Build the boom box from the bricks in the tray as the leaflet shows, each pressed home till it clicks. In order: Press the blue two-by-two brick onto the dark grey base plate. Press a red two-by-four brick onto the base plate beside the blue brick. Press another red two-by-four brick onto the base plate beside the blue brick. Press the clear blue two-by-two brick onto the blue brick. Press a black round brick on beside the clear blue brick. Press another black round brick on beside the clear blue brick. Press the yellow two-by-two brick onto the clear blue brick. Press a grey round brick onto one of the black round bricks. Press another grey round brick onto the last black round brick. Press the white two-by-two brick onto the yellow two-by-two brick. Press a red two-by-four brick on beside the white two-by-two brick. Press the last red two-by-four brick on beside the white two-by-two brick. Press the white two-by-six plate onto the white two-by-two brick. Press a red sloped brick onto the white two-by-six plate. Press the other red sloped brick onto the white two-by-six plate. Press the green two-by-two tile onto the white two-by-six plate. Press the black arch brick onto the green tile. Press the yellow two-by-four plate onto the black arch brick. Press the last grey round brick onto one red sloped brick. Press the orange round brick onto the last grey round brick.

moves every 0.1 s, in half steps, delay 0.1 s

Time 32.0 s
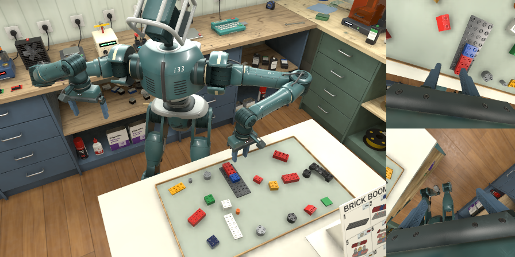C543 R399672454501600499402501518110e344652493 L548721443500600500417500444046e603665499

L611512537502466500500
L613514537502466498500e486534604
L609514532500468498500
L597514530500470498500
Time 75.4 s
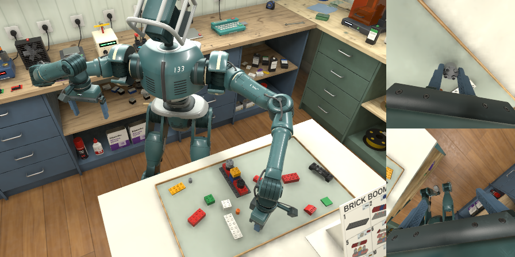C543 R399672454500600500402501518110e344652493 L553732378500600500437500422031e577655448

L472462603500536500500
L472470607502536500500
L472478605502536500500
L474490593502534500500
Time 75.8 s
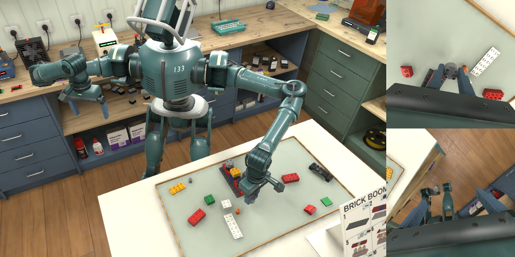C543 R399672454501600500402501518110e344652493 L547724401501600499419500442031e590653462

L477500577502528500500
L484514553502520502500
L491522530502514502500
L495516514502508500500
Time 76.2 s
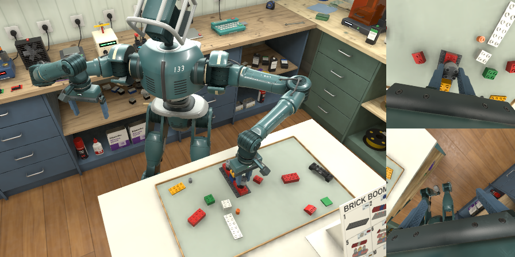C543 R399672454501600500402501518110e344652493 L542725415500600500409500458031e594656468

hold
L500500500
hold
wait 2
L500502500
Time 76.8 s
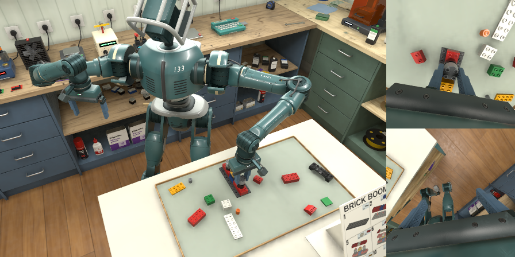C543 R399672454500600499402501518110e344652493 L542726416500600500408500460031e594656468

L500504500
L502506500
L502514500
L500522500
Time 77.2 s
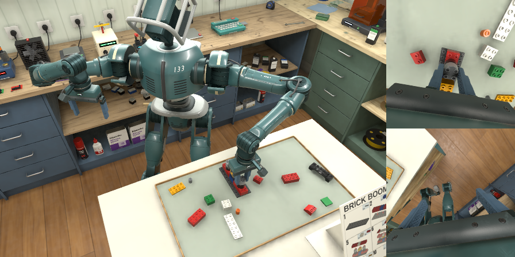C543 R399672454500600499402501518110e344652493 L542728416500600500408500460031e594656468

L500520500
hold
hold
L500508500
L500502500500500500515
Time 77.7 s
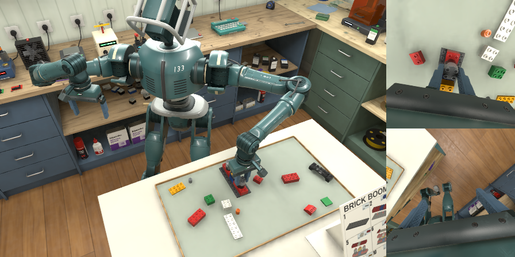C543 R399673454500600499402501518110e344652493 L542728416500600500408500460031e593656468

L500500500500500500512
hold
hold
L500496500
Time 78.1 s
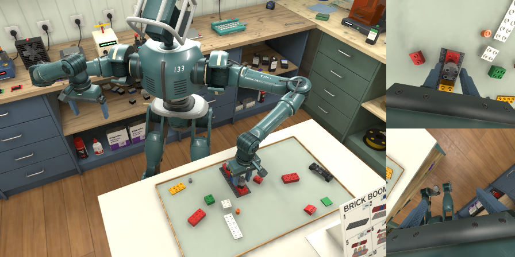C543 R399672454500600499402501518110e344652493 L542728416500600500408500460043e594656468

L500482500e500488502
L500466500
L494446494
L487438483500502500500
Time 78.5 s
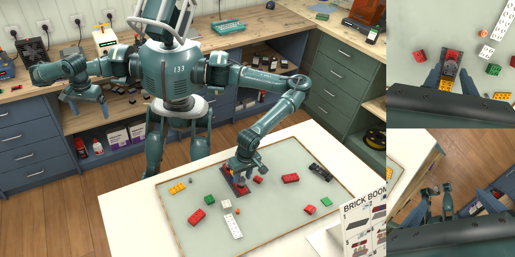C543 R399672454500600499402501518110e344652493 L542721416500600500408500460043e594654468

L468456457500508500500
L449484434502512500504
L443516430502514500500
L448538438500512500500
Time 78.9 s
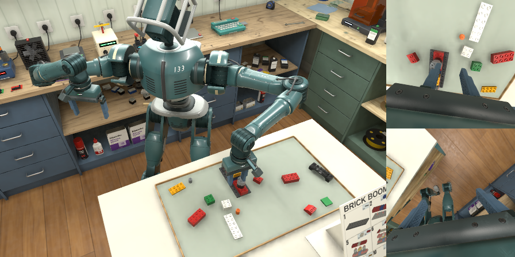C543 R399673454500600499402501518110e344652493 L532717403500600501405500468047e584650456

L464550456498510500500
L479554475498508500500e471508471
L492546490498506500500
L498534496498504500500
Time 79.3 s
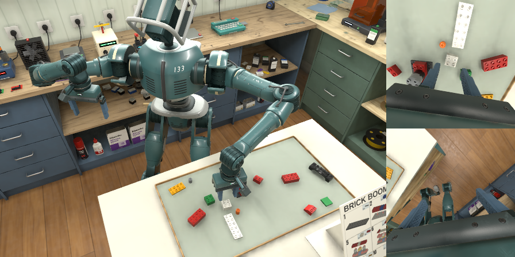C543 R399672454500600499402501518110e344652493 L527727397500600500404500474047e577652448

L502520500
hold
L500500500
hold
L500502500
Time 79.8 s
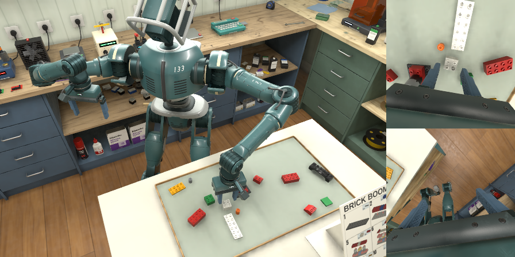C543 R399672454500600499402501518110e344652493 L527730397500600500403500474047e577653448

L500516500
L500530500
L500534500
L500532500
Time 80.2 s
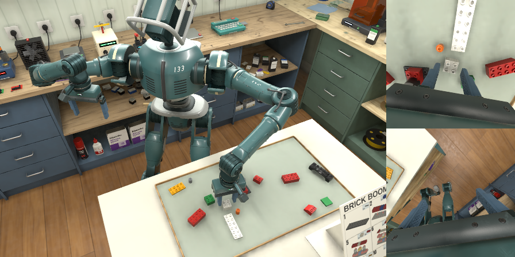C543 R399672454500600499402501518110e344652493 L527735397500600500403500475047e576655447

L500526500
L500518500
L500510500
hold
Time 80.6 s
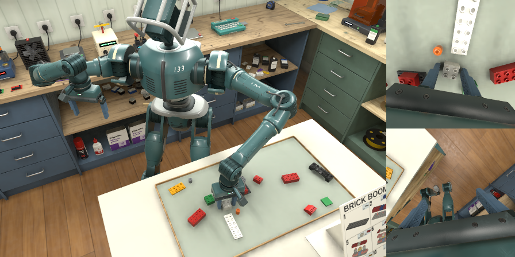C543 R399672454500600499402501518110e344652493 L527739397500600500403500474047e575657446

hold
L500500500500500500475
hold
hold
hold
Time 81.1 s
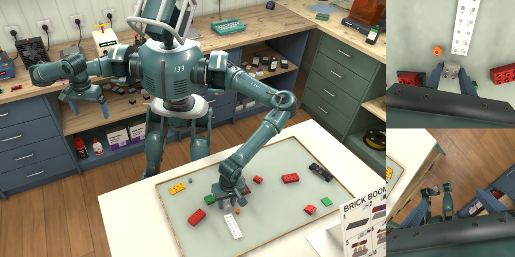C543 R399672454500600499402501518110e344652493 L527739397500600500403500474031e575657446

L502496500
L502482500
L502466504
L503450516
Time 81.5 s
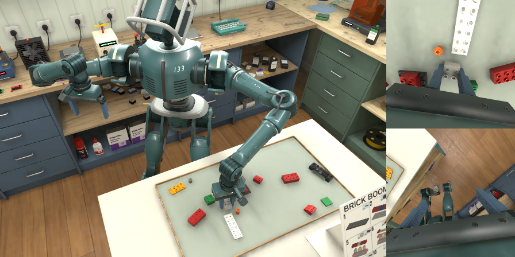C543 R399672454500600499402501518110e344652493 L527737397500600500403500474031e577655447

L511438530500496500500
L520434553500490500500
L525440573502488500500
L529456583502490500500
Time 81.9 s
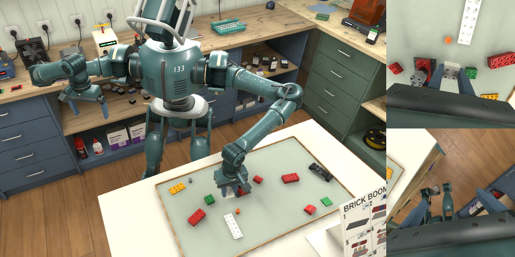C543 R399673454501600500402501518110e344652493 L530723406500600499405500470031e586652457

L531474583502490500500
L527492573502490500500
L522506561502492500500
L514516541502494500500
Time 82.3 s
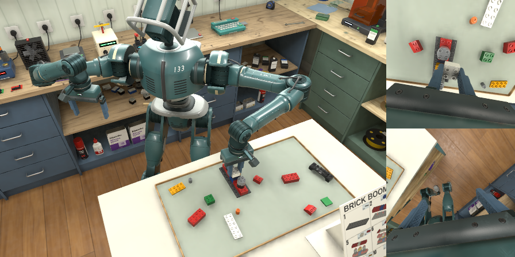C543 R399672454501600500402501518110e344652493 L536718423500600499407500463031e595655471

L507520522
L502514510
L500506502
hold
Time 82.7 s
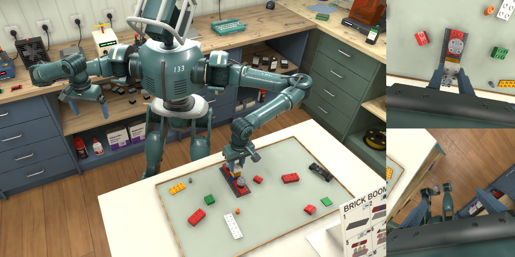C543 R399672454500600500402501518110e344652493 L537722427500600500408500461031e596656473

hold
L500502500498498500500
L500502498496498498500
L500504498
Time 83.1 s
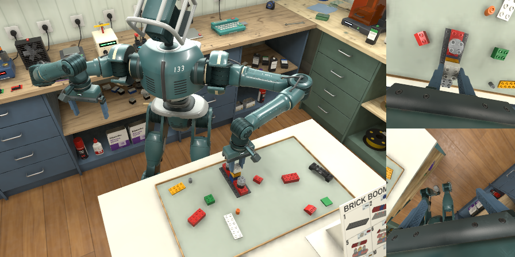C543 R399672454500600499402501518110e344652493 L538722427501600499408500460031e596656473

L500506500
L500514500e498494498
L500522500
L500520500
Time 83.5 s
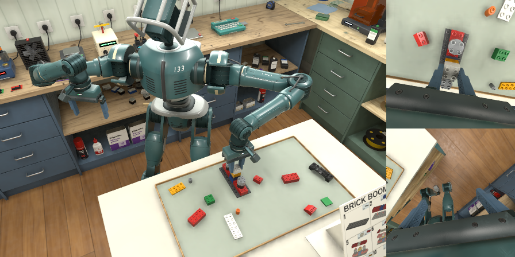C543 R399672455500600499402501518110e344652493 L537723427501600498408500460031e596655472

hold
hold
L502510500
L502502500500500502514
L500500500500500502512
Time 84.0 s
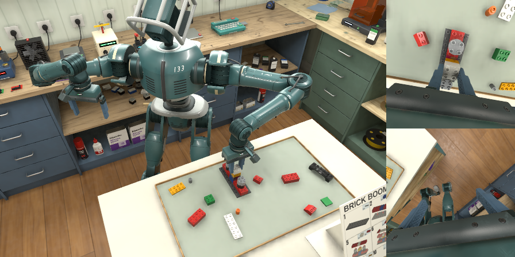C543 R399673454500600499402501518110e344652493 L537723427501600499408500460031e596656472

L500500500
hold
L500496500
L500480500
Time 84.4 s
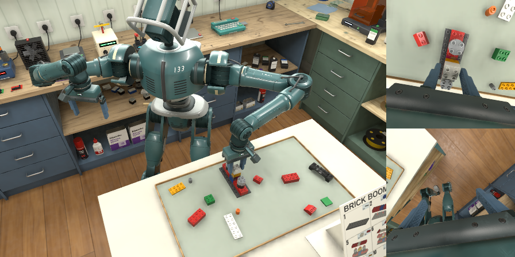C543 R399672454500600499402501518110e344652493 L538723427500600499408500460043e596656473

L500458498
L494436494500508500500
L485428483500520498500
L467444465500532498500
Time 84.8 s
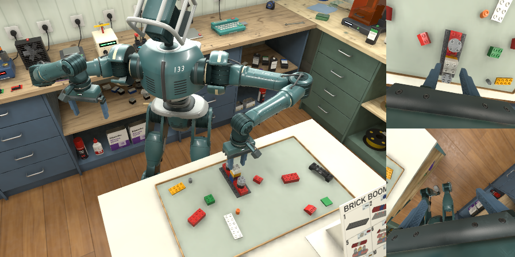C543 R399672454500600499402501518110e344652493 L537712426500600498406500465043e595653472

L452470446502540500504
L442496438502544500500e451470430
L441516436500546500500e445474432
L442528438500546500500
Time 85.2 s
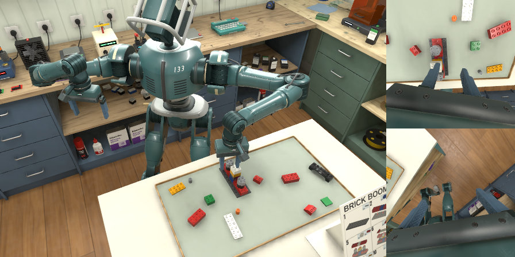C543 R399672454500600499402500518110e344652493 L526707414500600499400500495047e584646457

L444534438500544500500
L444540438500544502500
L444542440500546502500
L446542440498546500500
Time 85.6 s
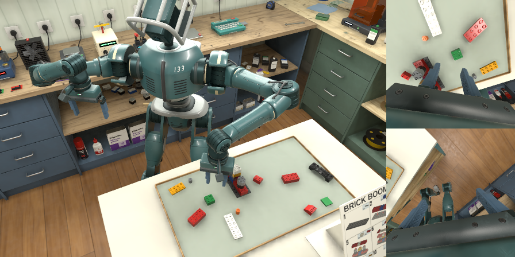C543 R399672454500600499402500518110e344652493 L513715400500600500404500530047e570648443

L446542440498544500500
L450542444500542500500
L456542450500538502500
L471540465498530502500
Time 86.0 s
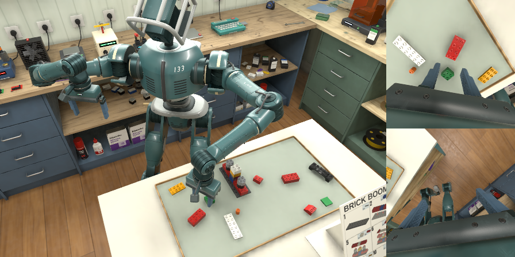C543 R399672454500600499402500518110e344652493 L502724388500600501420500559047e555653434

L485534479498522500500
L494518492498512500500
L498506498
hold
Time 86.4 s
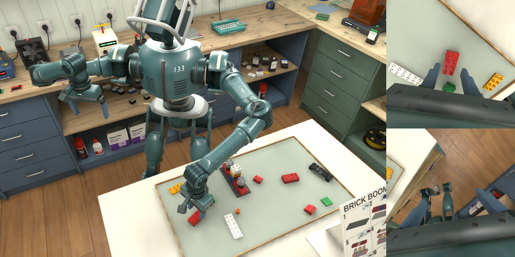C543 R399672454500600499402501518110e344652493 L498730384500600500429500570047e552656433

hold
L502516500
L502530500
L502536498
